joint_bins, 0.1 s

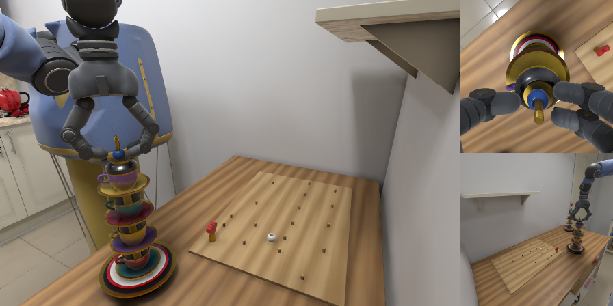R joints 147 58 -132 135 -77 25 106, 528 -354 304, 0 0 -100, 60 80 0, 32, tips 0 -28 159, 15 27 160, -15 27 160. Torso joints 662. Base. Camera 954 -622 475, -50 79 -35, 85 53 -1

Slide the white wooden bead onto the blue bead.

129 128 129 127 127 130 127 55 128 128 128 128 128 128 128 128 128 128 128 128 128
